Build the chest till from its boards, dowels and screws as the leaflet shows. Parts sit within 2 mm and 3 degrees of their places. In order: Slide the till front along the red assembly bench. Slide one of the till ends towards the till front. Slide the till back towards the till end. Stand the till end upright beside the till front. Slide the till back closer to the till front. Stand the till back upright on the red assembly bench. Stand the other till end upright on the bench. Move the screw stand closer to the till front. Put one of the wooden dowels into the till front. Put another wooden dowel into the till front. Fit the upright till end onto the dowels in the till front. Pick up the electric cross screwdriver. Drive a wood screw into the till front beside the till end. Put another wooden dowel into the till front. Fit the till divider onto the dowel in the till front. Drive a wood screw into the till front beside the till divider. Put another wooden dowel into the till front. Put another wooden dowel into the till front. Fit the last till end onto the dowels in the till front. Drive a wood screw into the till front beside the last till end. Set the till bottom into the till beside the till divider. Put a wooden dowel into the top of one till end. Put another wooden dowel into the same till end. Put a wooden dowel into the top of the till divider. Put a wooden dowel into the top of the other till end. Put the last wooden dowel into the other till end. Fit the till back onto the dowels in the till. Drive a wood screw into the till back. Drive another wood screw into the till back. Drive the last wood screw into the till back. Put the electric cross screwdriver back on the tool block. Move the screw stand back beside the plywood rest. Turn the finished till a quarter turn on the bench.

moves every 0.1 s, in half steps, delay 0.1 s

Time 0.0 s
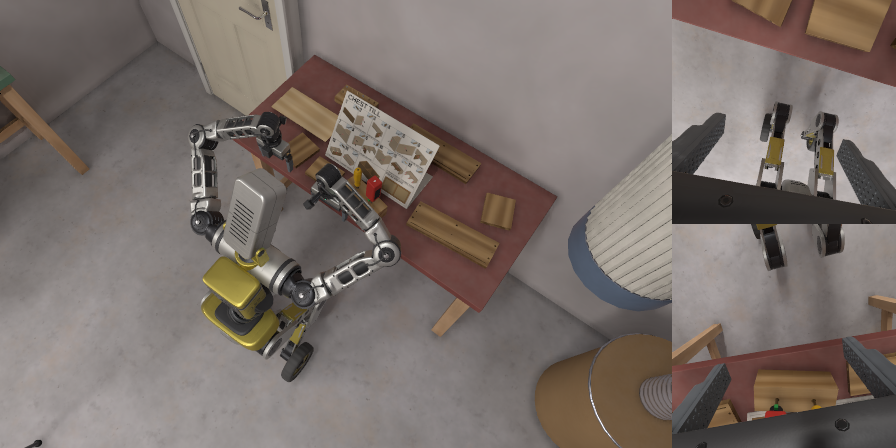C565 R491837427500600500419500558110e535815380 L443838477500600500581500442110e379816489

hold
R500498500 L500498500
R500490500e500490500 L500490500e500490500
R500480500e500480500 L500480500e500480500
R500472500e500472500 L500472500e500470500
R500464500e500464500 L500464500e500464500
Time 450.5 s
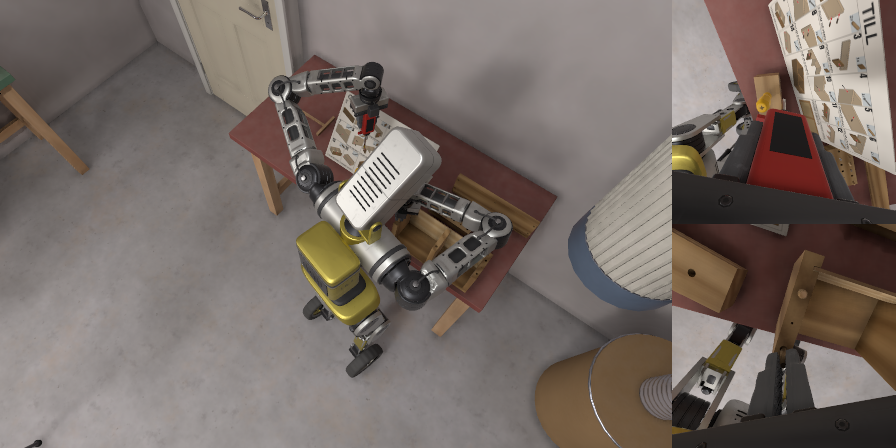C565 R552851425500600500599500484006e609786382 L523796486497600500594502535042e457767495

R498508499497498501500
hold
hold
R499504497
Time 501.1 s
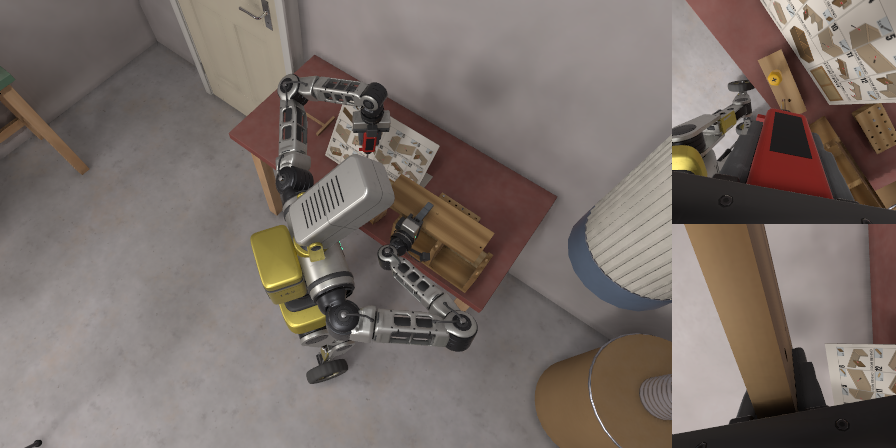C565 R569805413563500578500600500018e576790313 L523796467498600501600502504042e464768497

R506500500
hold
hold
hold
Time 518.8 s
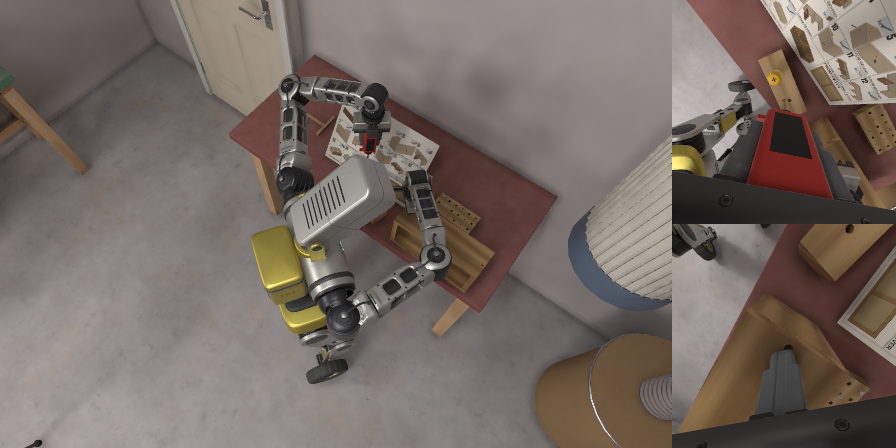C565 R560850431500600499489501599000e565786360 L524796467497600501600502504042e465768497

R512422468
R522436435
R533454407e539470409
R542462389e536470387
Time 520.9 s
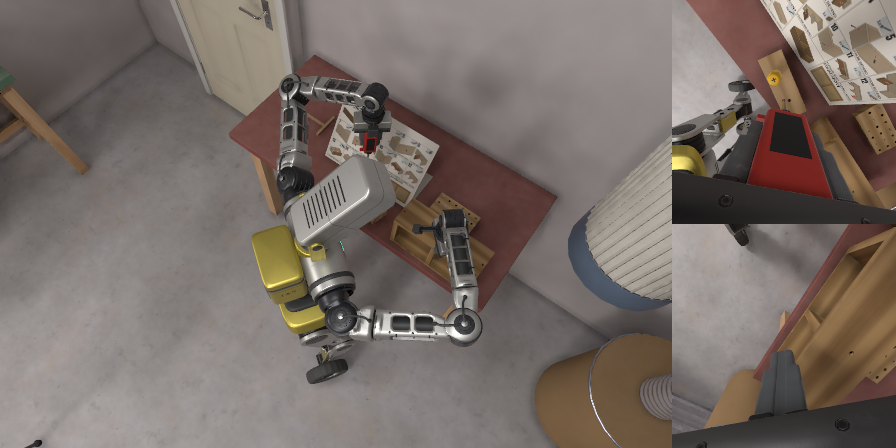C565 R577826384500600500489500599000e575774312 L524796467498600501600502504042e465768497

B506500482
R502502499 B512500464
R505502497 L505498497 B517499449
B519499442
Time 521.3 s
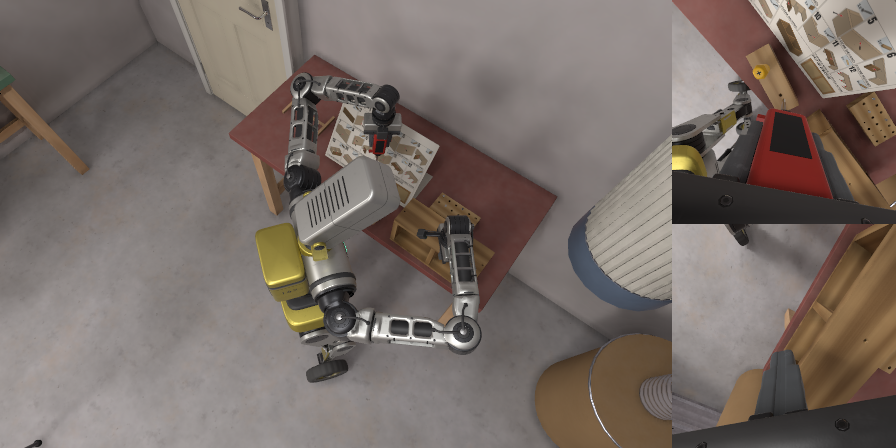C565 R581826377500600500497500600000e574774307 L535796464498600501600502496042e475768498

L502498498 B518499443
B516499450
B512499464
B506500482
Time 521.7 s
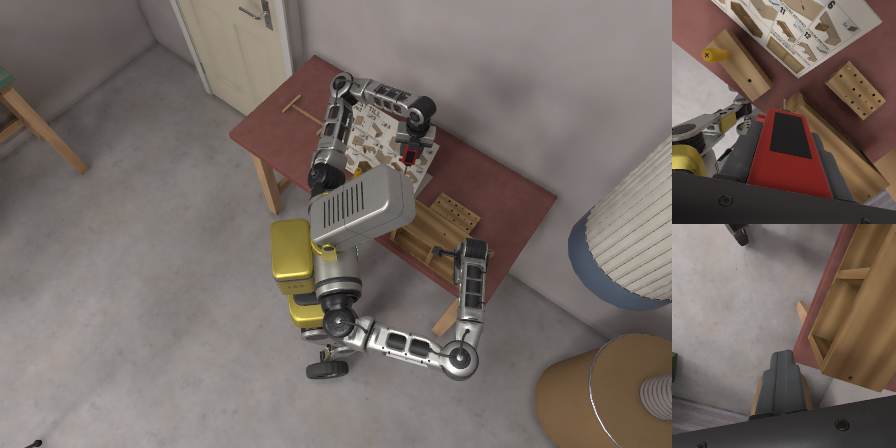C565 R589826360500600500513500599000e570774292 L558796454498600502598503480042e505767497

L496498502
R496498502
hold
hold
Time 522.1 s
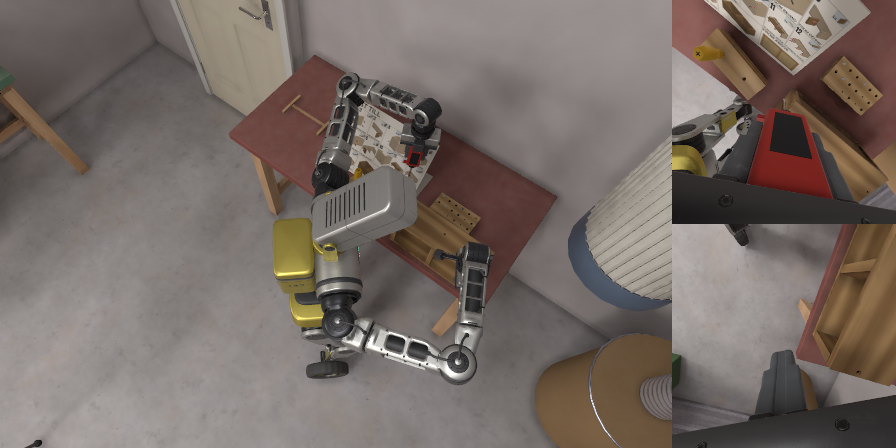C565 R589826359500600500515500599000e569774289 L559796453498600502598502478042e510768497

L516514500
L530532501500498500500
L552556503
L570576503498496498500
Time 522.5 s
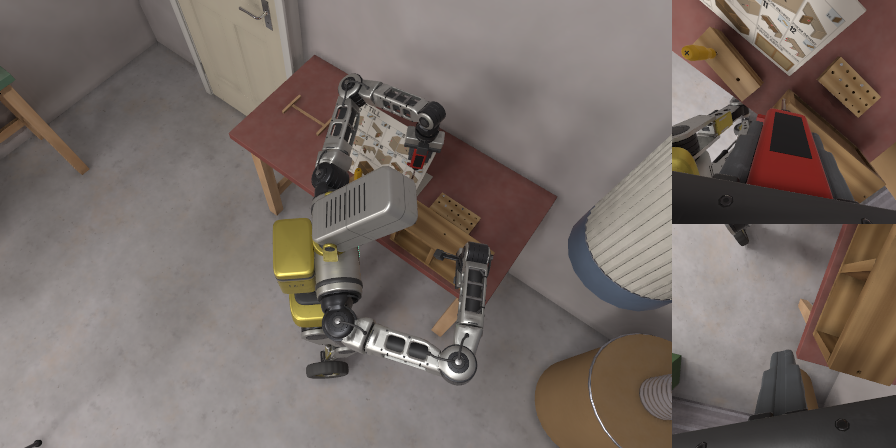C565 R589826359500600500515500599000e569774289 L566804453498600502598503479042e513769496

L582588505498496498500
L586592506500496498500
L584592508500496498500e550510481
L580590509498496498500e552512477
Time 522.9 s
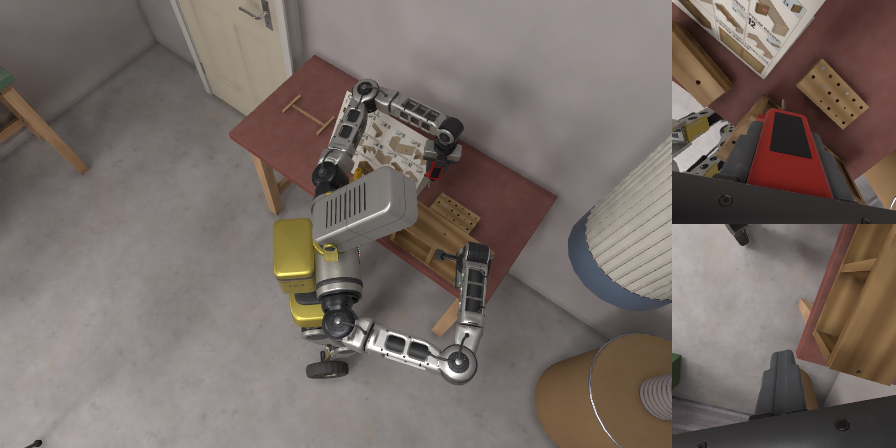C565 R589826359500600500515500599000e569774289 L583822454498600501598502482042e521771494

L578584507498496498500e556518473
L572576505500496498500e555524471
L556556503e542516475
L536534501500498496500
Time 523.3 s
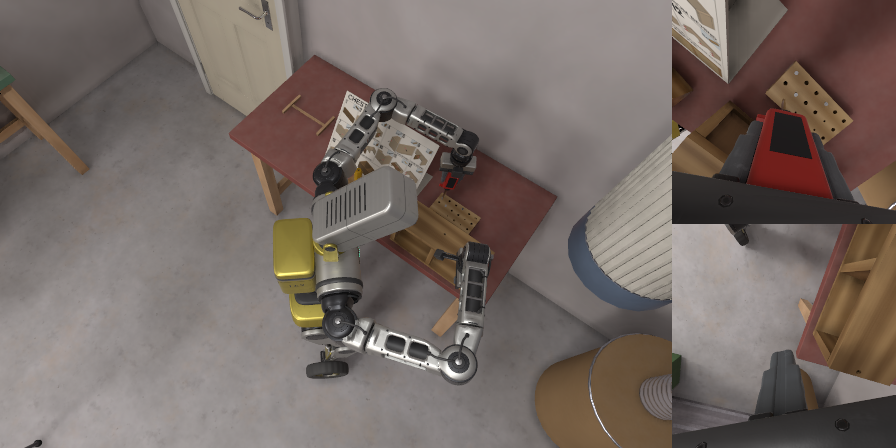C565 R589826359500600500515500599000e569774289 L600841456498600500599502485042e536776486

L518514500
L508502498
hold
L500498500
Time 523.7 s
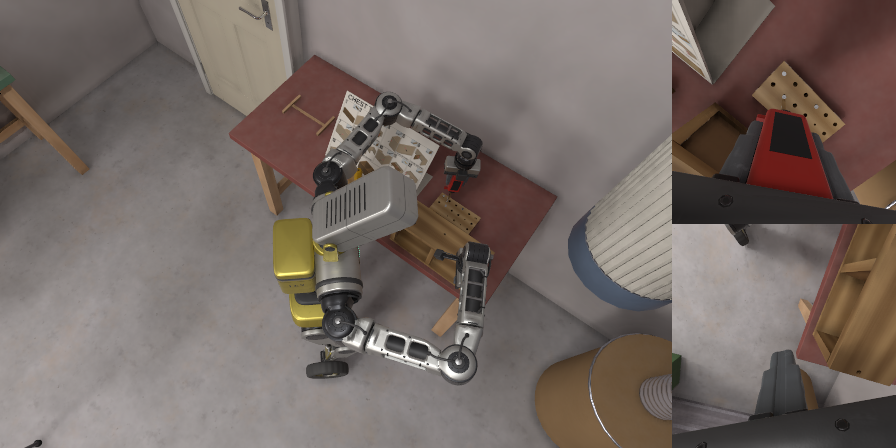C565 R589826358500600500515500599000e569774289 L603843456500600500599500485042e538777485

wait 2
L502506498
L502516498
L502522498
L502520500
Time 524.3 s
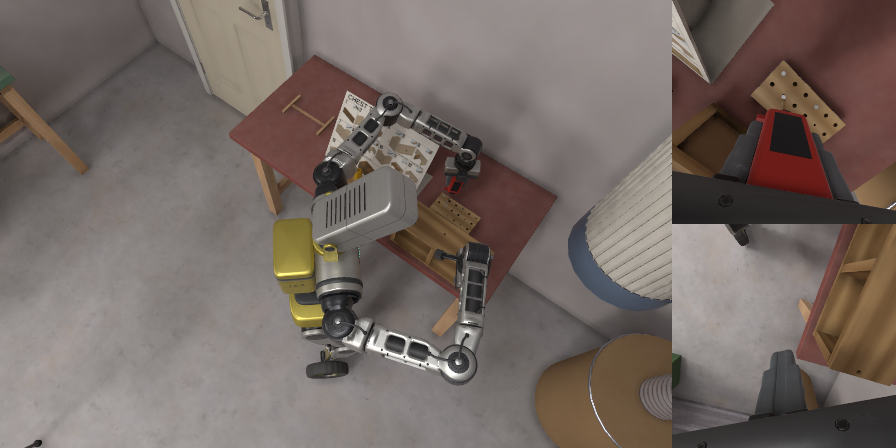C565 R589826358500600500515500599000e569774289 L603845456500600500599500485042e538778485

L502516500
L500512498
L500508498
L500508500
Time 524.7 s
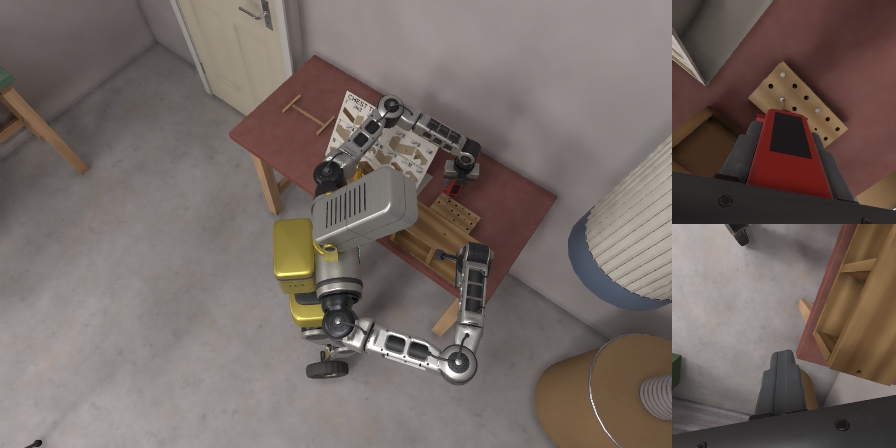C565 R589826358500600500515500599000e569774289 L603849455500600500599500485042e539779485

L500508502498500502500
hold
hold
L498508500
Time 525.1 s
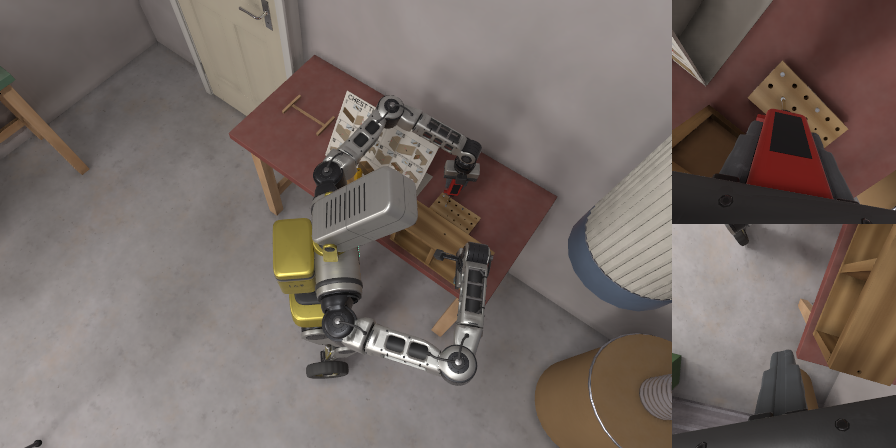C565 R589826358500600500515500599000e569774289 L603850456499600499599501485042e539780485

L500506498
hold
L502504498
L504504500
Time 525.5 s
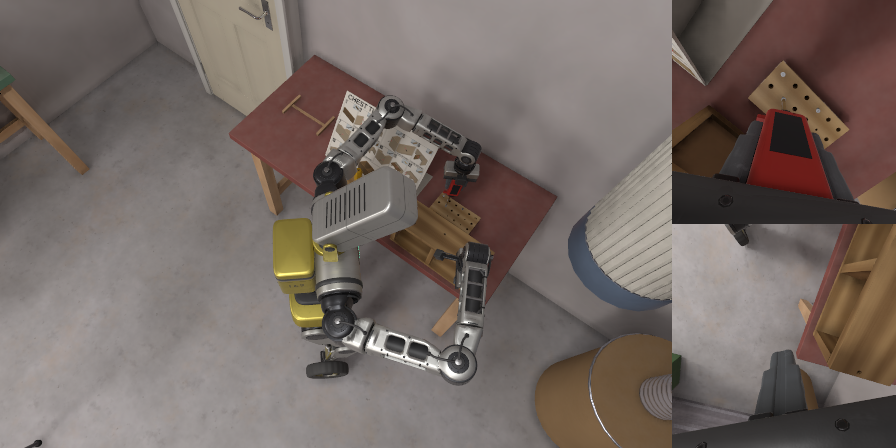C565 R589826358500600500515500599000e569775289 L603850455499600500599501486042e539780484

hold
L500504502
L498502500
hold
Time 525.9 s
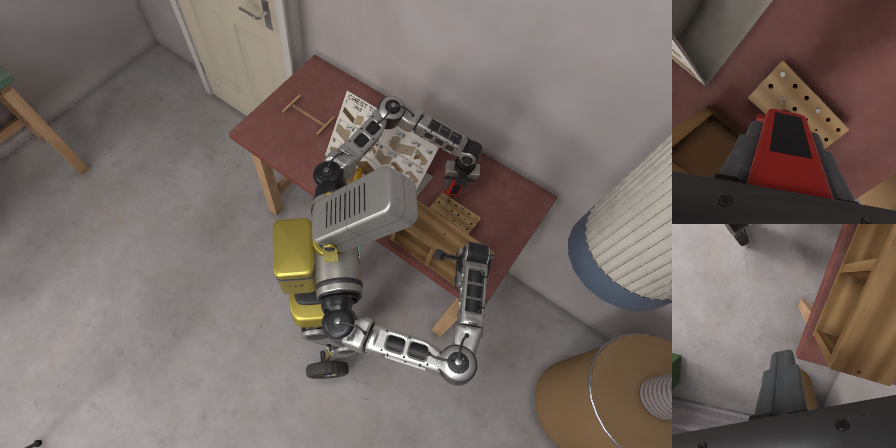C565 R589826358500600500515500599000e569774289 L604850455498600500599502486042e540780484

L500494498
L500484498
L502470498
L502464498
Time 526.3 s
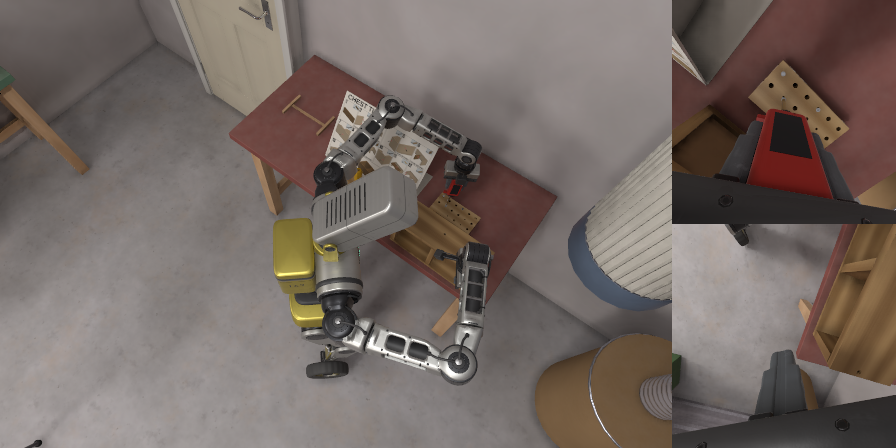C565 R589826359500600500515500599000e569774289 L603848455499600499599501485042e539779485

L500464498
L498470500
L498478500
L500486498
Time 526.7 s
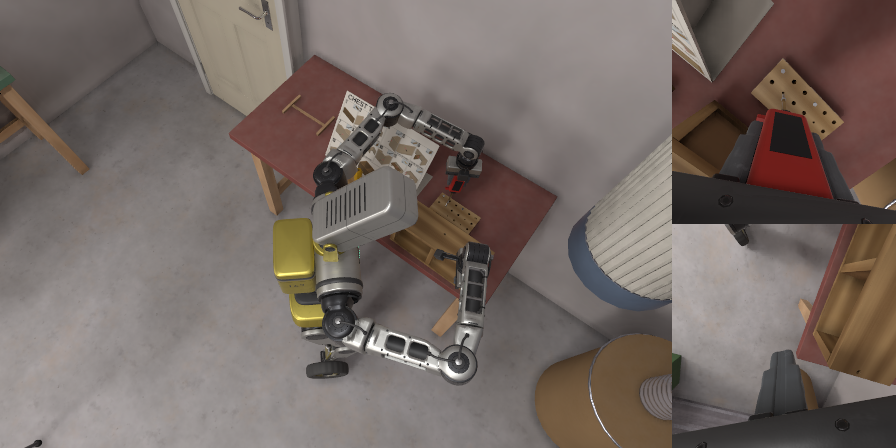C565 R589826358500600500515500599000e569774289 L603842455499600499599501486042e538777485

hold
hold
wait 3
L500500500
hold
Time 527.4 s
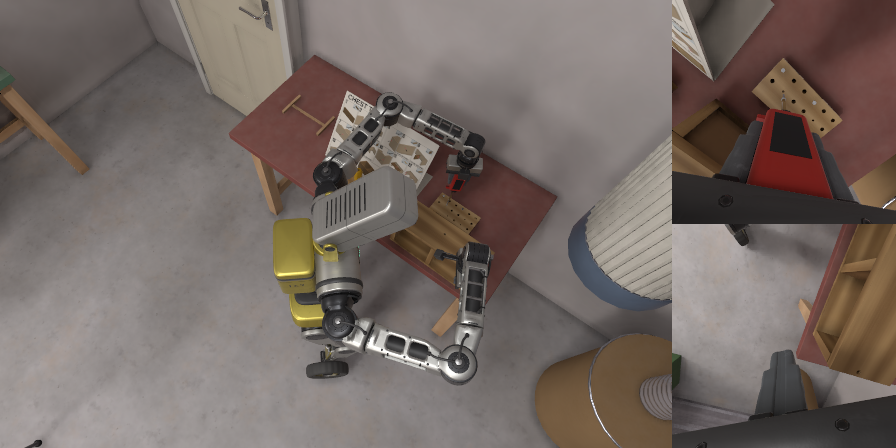C565 R589826358500600500515500599000e569774289 L604841455499600499599501485042e538777485

hold
hold
L498474494500502500500e498482498
L496446484500504500500
L494410474500508500500
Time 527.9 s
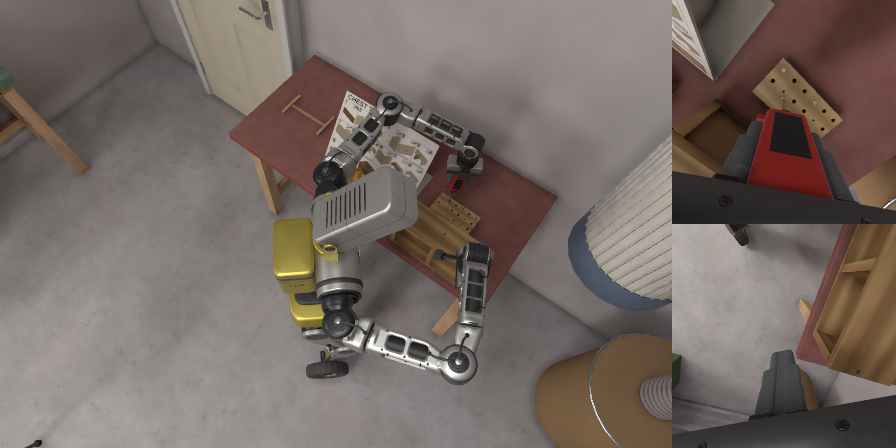C565 R589826359500600500515500599000e569774289 L603837454499600499599501484042e538774484

L489384466500512500500
L489370462500512500500
L487372460500514500500e504444476
L485386452500516500500
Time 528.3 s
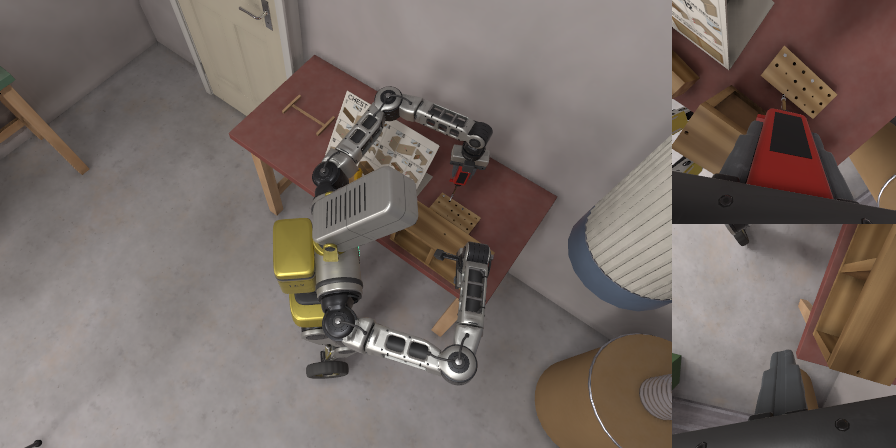C565 R589826358500600500515500599000e569774289 L601812446499600499597501476042e538763481

L483406438502520500500
L476442412502530500500
L468478393500536500500
L466512391500536500500e523488468
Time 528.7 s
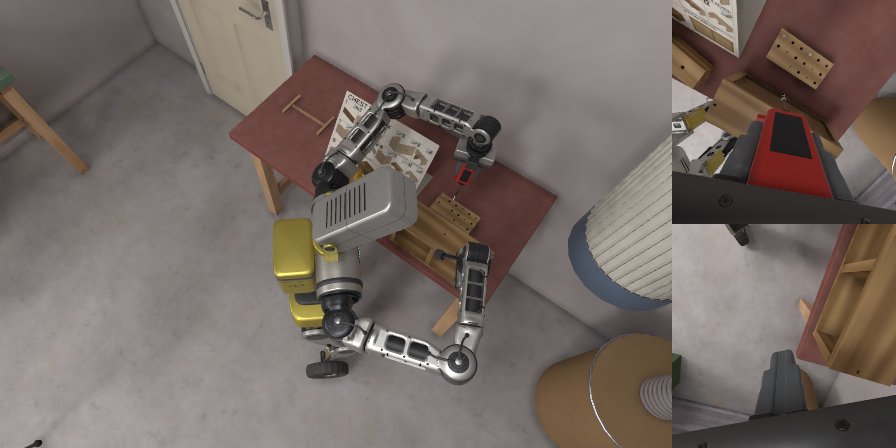C565 R589826359500600500515500599000e569774289 L597796433499600500592501461042e541757475

L470534403500532500500e523496470
L479542432498524500500e520506480
L487538464498514500500
L494524484
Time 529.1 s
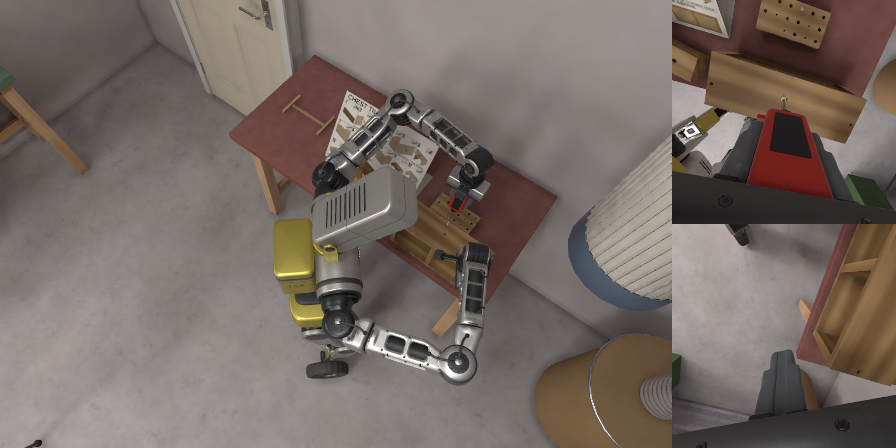C565 R589826358500600500515500599000e569775289 L591802412500600501579501439042e547757468

L498508494
L500500498
hold
hold
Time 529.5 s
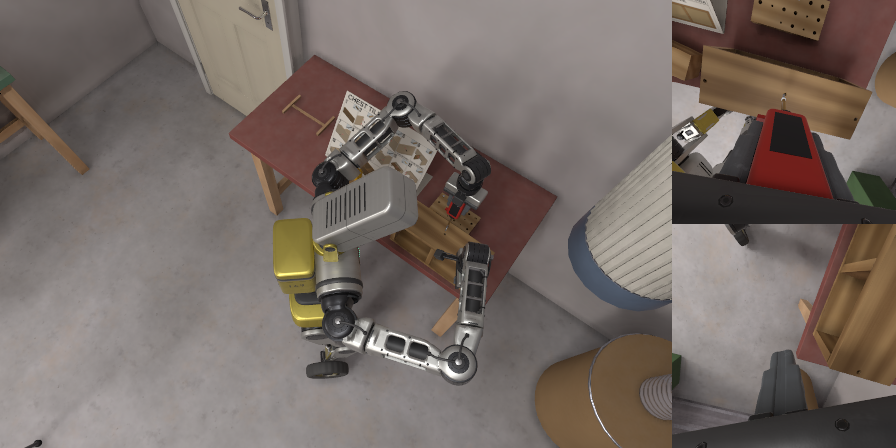C565 R589826358500600500515500599000e569774289 L590805410500600500579500438042e547757468

L500504498
L502508496
L502514496500502500500
L502518496
L502518498
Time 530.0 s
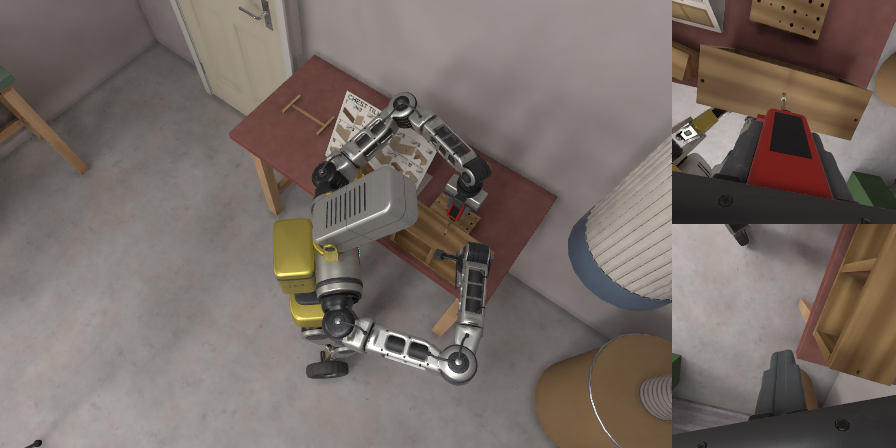C565 R589826358500600500515500599000e569774289 L590807410500600500578501438042e548758468

L500514498
L498510500
L500506500
L500502500
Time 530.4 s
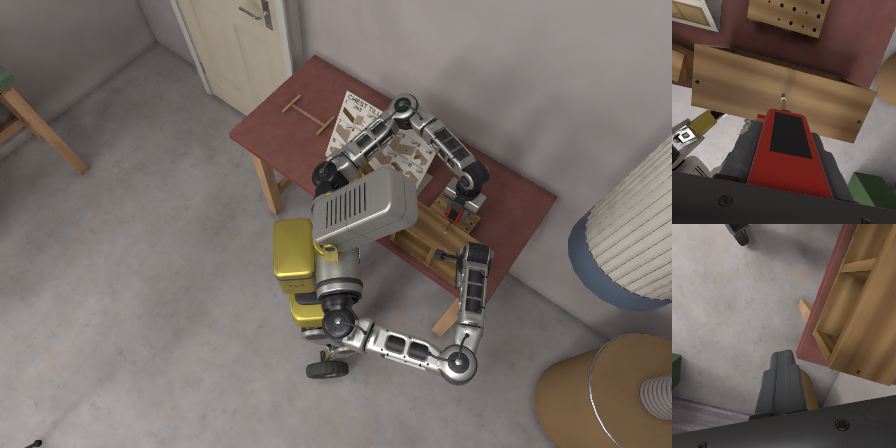C565 R589826358500600500515500599000e569774289 L590811409500600500578501438042e549760468

hold
hold
L500498500
L500504500
L500510500
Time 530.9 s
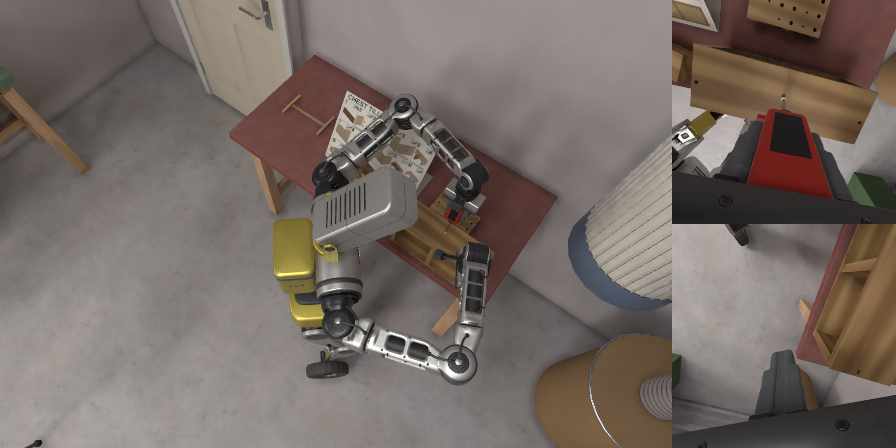C565 R589826358500600500515500599000e569774289 L591811409500600500578500438042e549761468

L500512500
L500510500
L498510500
L498512500
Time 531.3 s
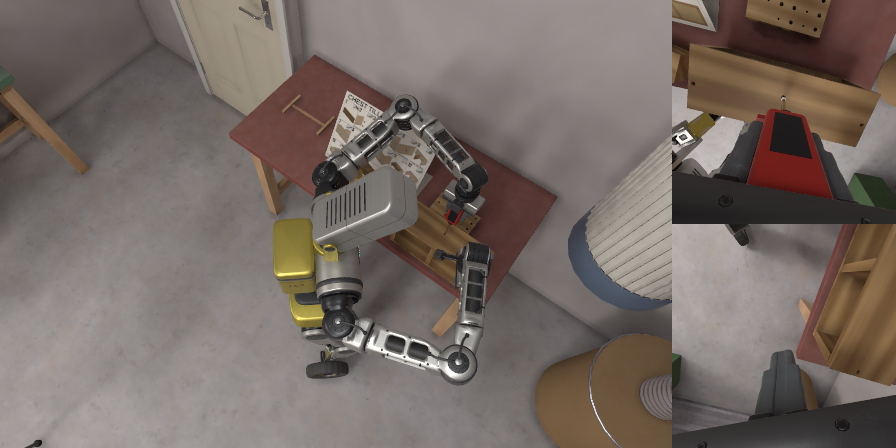C565 R589826358500600500515500599000e569774289 L591814409500600500578500438042e549762469

L500516500
L500522500500500502500
L500526500
L500530500
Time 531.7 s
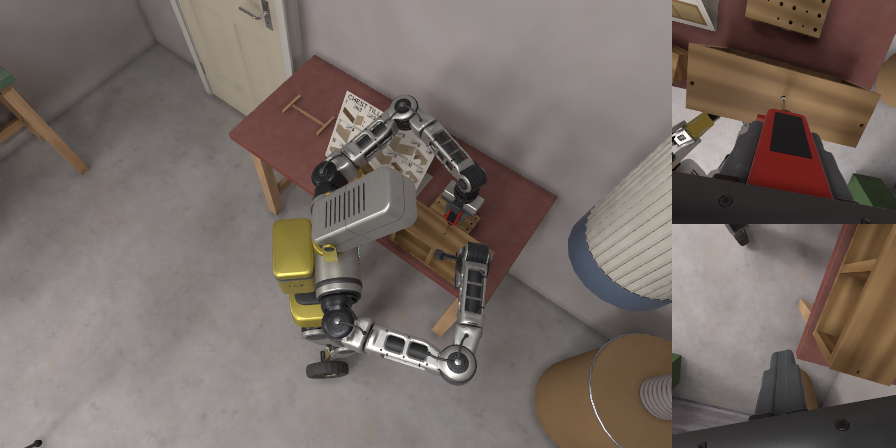C565 R589826358500600500515500599000e569774289 L590814409500600500579500438042e549762469

L500532502
hold
L502532500
L502532500
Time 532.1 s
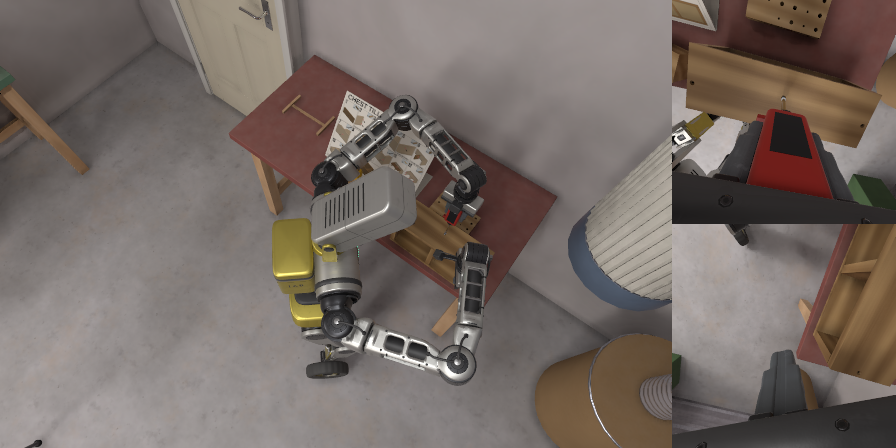C565 R589826358500600500515500599000e569775289 L590815409500600501579500438042e549762468

hold
L502532500
hold
L502532500
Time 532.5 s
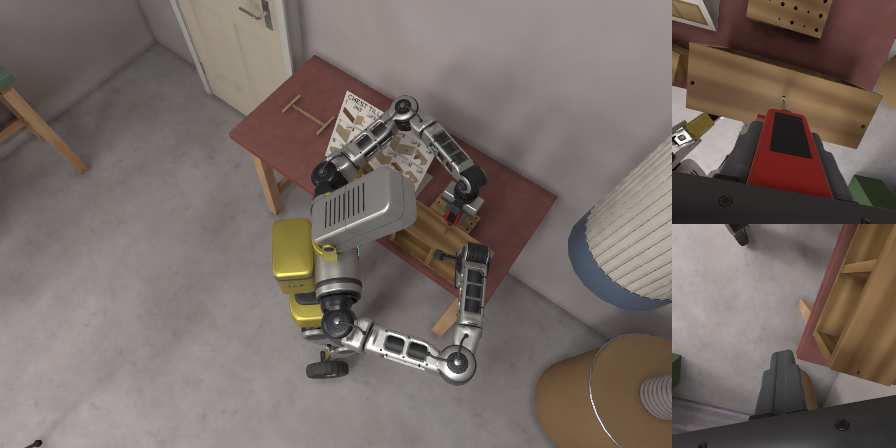C565 R589826358500600500515500599000e569775289 L590815409500600501579501438042e549762468

hold
hold
L502532500
hold
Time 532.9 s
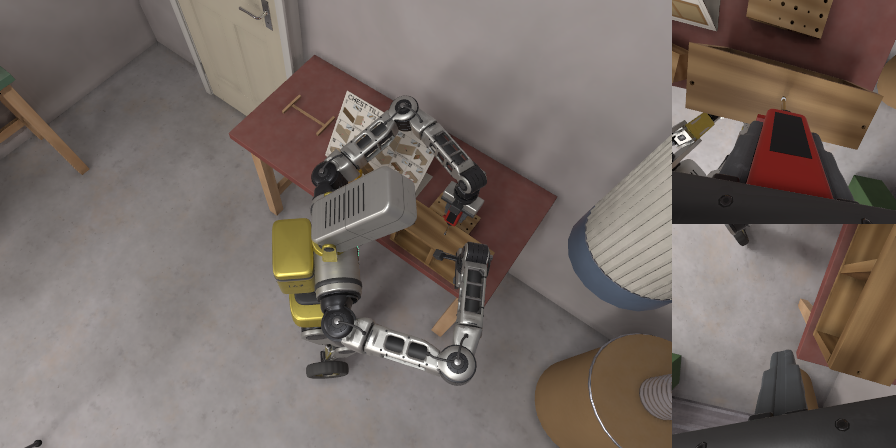C565 R589826358500600500515500599000e569775289 L590815409500600501579501438042e550762468

L502532500
hold
L502532500
hold
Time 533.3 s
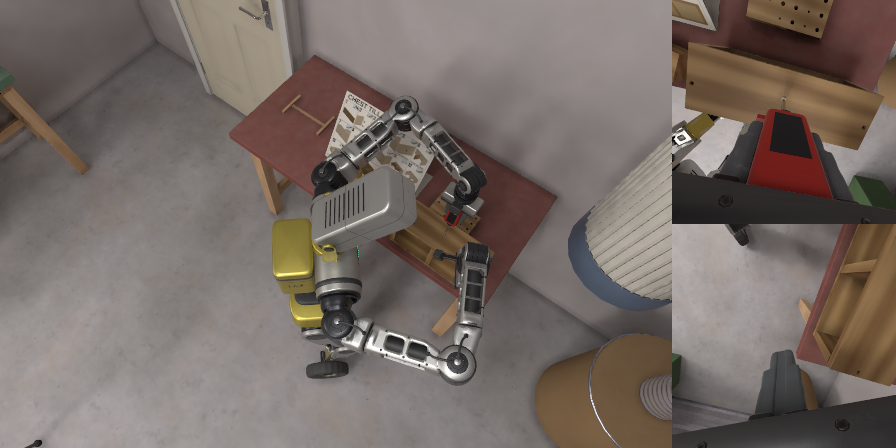C565 R589826358500600500515500599000e569775289 L590816409500600501579501439042e550762468

L502532500
hold
L502532500
L502532500
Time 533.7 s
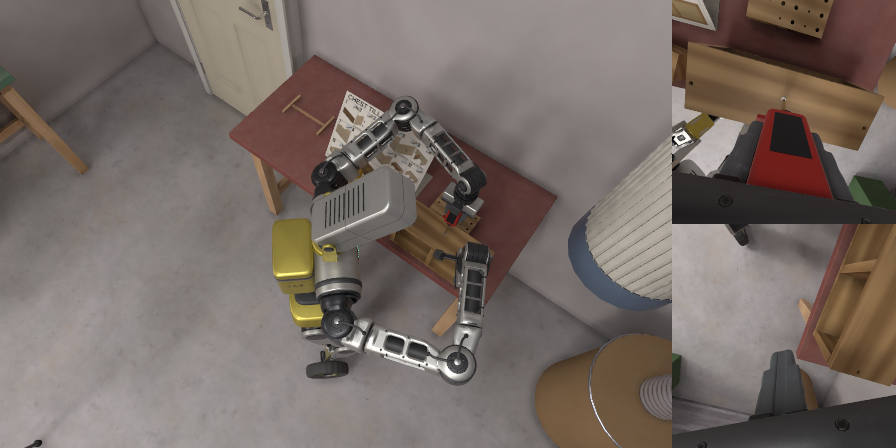C565 R589826358500600500515500599000e569775289 L590816409500600501579501439042e550763468

L502532500
L502532500
L502532500
L502532500
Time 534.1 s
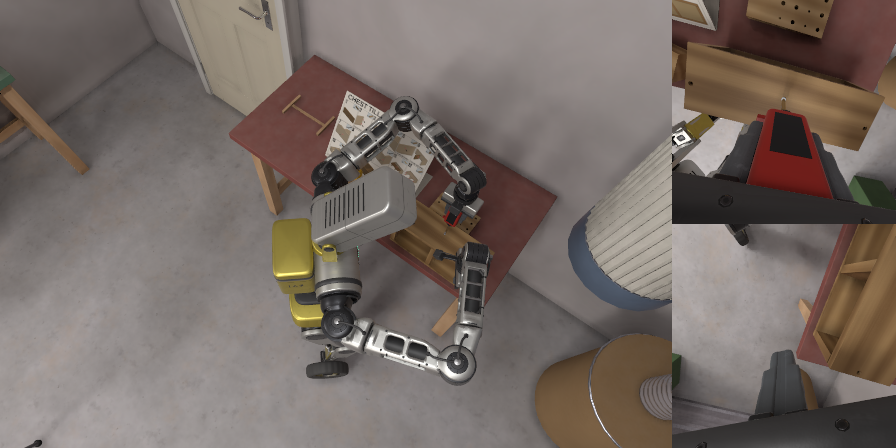C565 R589826358500600500515500599000e569775289 L590816409500600501579501439042e550763468

L502532500
L502532500
L502534500
hold
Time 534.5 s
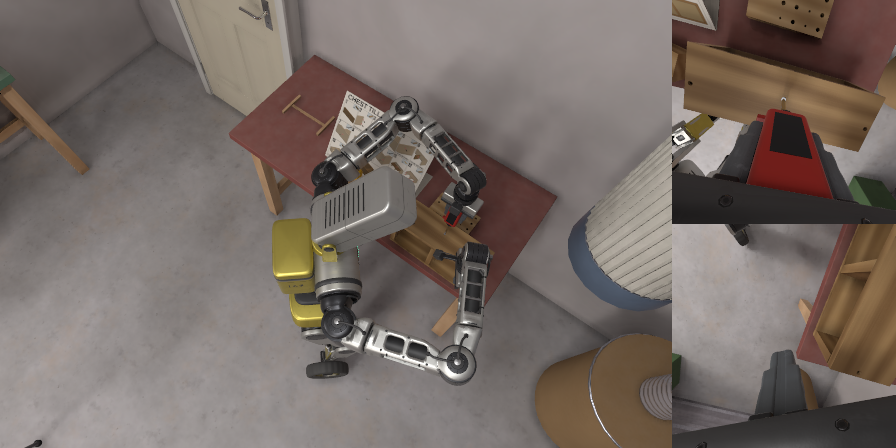C565 R589826358500600500515500599000e569774289 L590817409500600501579501439042e550763468

hold
hold
L500532500
L500532500
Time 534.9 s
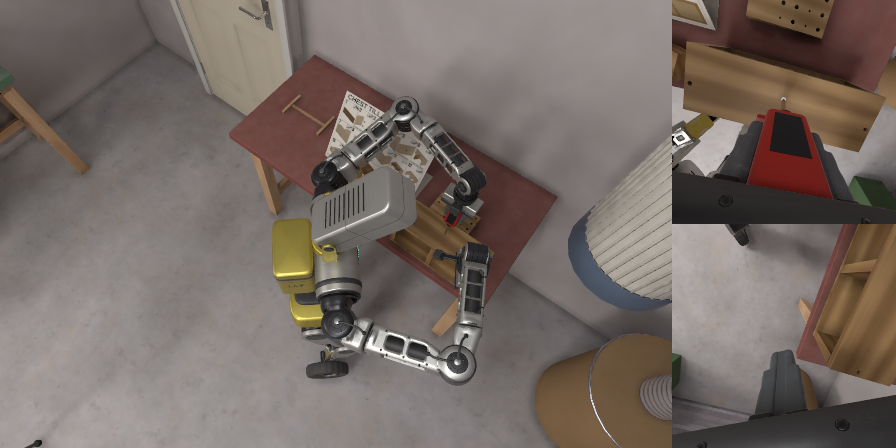C565 R589826358500600500515500599000e569775289 L590817409500600501579501439042e550763468

L502534500
hold
hold
hold
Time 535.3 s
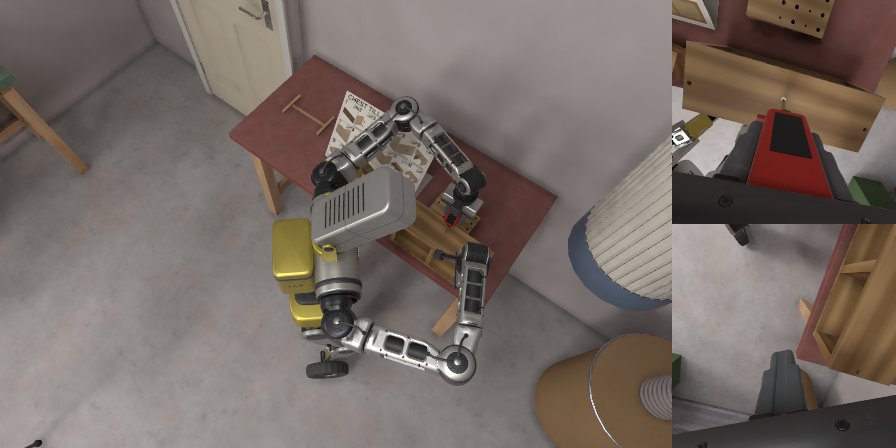C565 R589826358500600500515500599000e569774289 L590817409500600501579501439042e550763468

L500532500
L500534500
hold
hold
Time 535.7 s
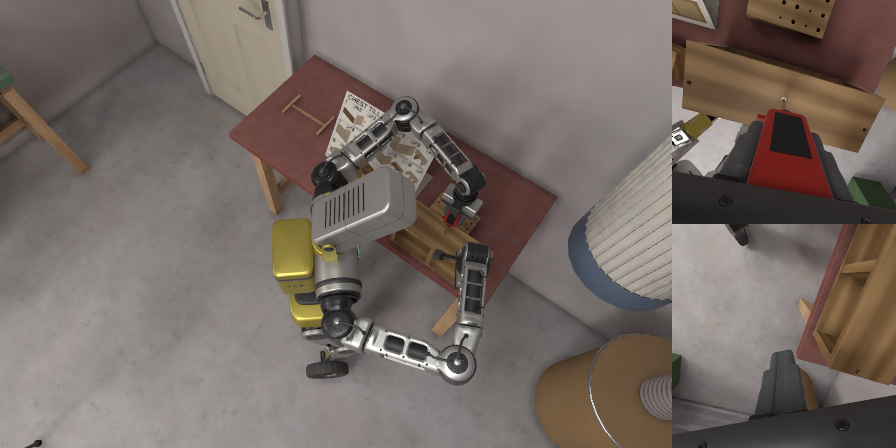C565 R589826358500600500515500599000e569774289 L590818409500600501580501440042e550763469

hold
L502534500
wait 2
L502528500
L502518500
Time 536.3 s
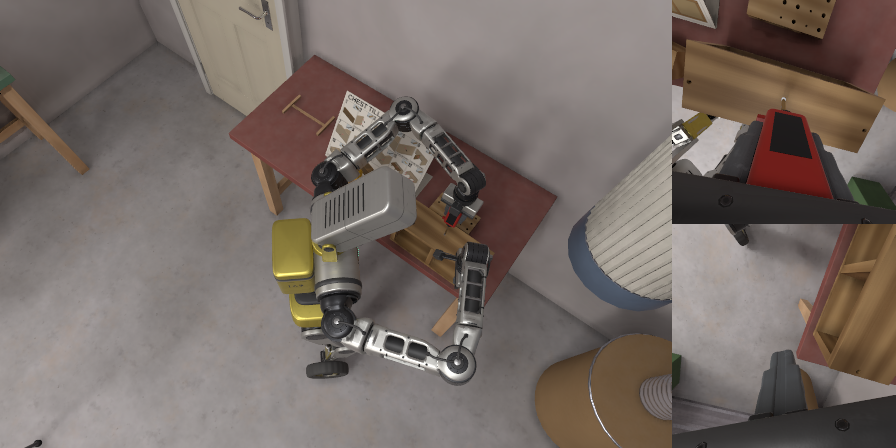C565 R589826358500600500515500599000e569775289 L590818409500600501580501440042e550763469

L502502500
L502482502498508500500
L504460514498510500500
L509446536498512500500
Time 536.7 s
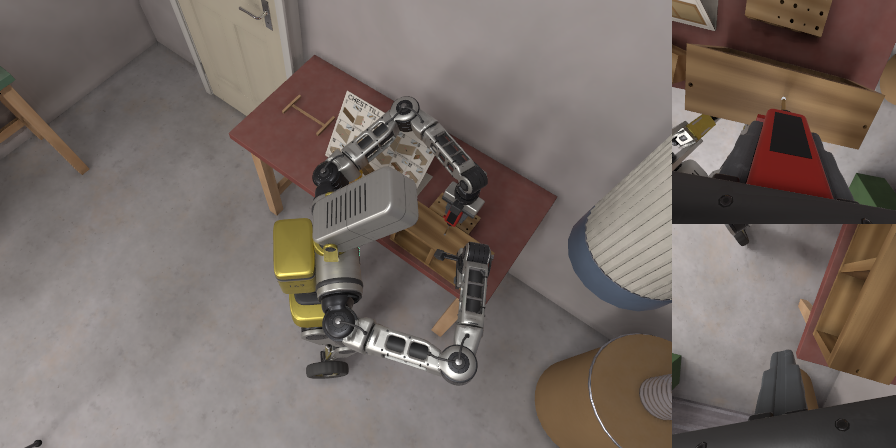C565 R589826358500600500515500599000e569775289 L591814411499600500577501436042e549763469

L515462572500520500500
L524484604500528500500e465508545
L528496619500532500500e463514547
L530500623500534500500e465520543
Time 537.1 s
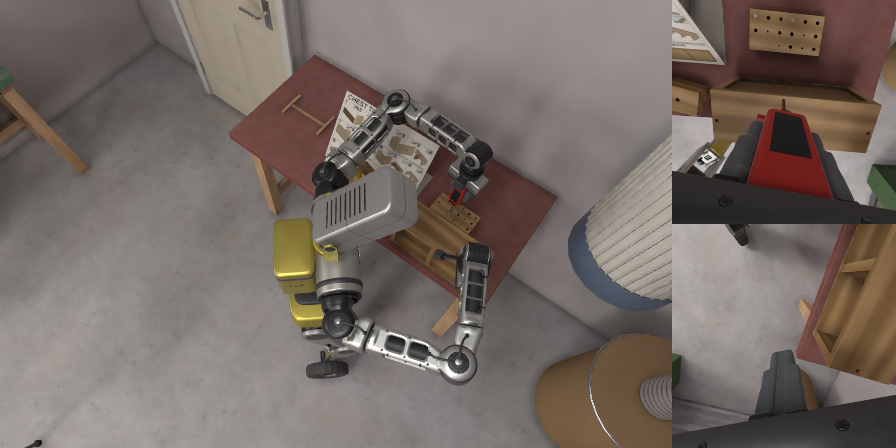C565 R589826359500600500515500599000e569774289 L596809431499600499563500422042e542764478

L526522616500532500500e471528537
L524548600502526500500e479532528
L519580580502522500500e484534522
L515604564502518498500
